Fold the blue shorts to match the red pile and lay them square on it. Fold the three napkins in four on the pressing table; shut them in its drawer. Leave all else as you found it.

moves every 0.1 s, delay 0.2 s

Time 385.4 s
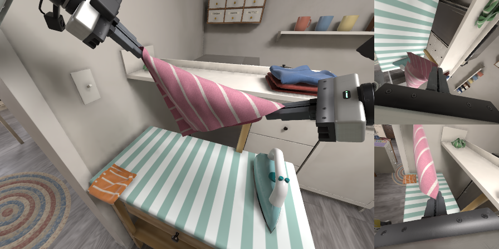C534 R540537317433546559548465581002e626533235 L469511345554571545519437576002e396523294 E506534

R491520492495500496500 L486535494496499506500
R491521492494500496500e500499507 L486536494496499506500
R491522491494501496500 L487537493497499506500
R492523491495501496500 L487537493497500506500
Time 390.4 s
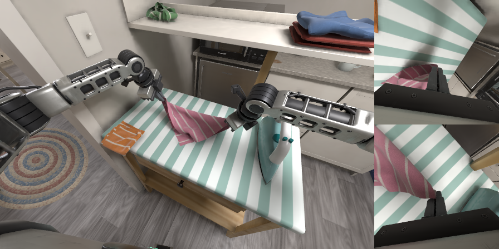C549 R542603342499592539585480548002e601548277 L470596375527590534525459588002e406551303 E509549

R502502506501515506500 L502502504498490496500
R503502506501515506500 L502503504497490497500
R503503506501515506500 L502502505497490496500
R503503506501516506500e498502501 L502502505497491496500
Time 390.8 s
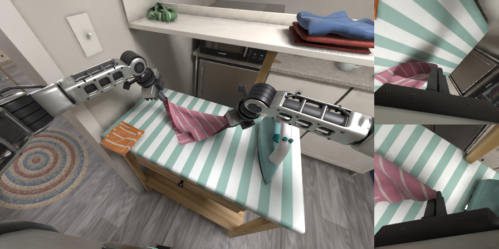C549 R543604344501592540596488527002e599551277 L471597377527590535508462592002e408551304 E509549

R503502506501516505500 L502503504497491497500
R503502506500515505500 L502502504498490497500
R503502506500515506500 L502502504498490496500
R503502506501515506500 L502502504497491496500
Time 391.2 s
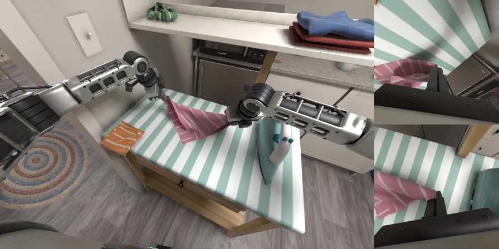C549 R545605347503591541600496503002e598552277 L472598379527590535493466594002e410552305 E509549

R503502505501515506500 L502502504497491496500
R503503505501515506500 L502502504497490496500
R503502506501514505500 L502502504497491497500
R502502505501513504500 L502502504498492497500
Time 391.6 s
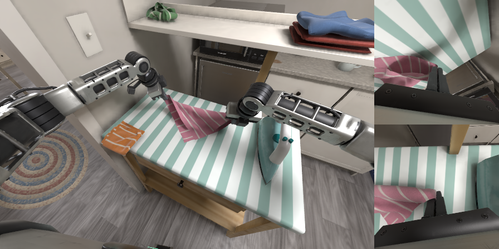C549 R546606349503591541598505480002e597555277 L472599381527590535477471593002e412553305 E509549

R501502503500510504500 L501502503499493497500
R501501502500507503500 L500502501499495498500
R501500502 L500501501
hold
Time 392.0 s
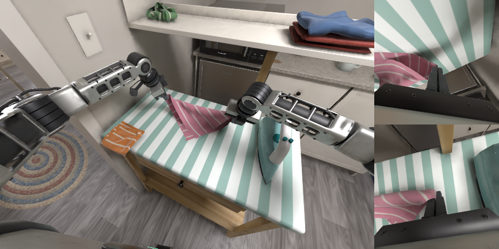C549 R547607351505591541592512463002e595557277 L473600382527589535465475590002e414554306 E509549

hold
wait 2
R501508503
R503515506500500500511
R506516505 L500500500
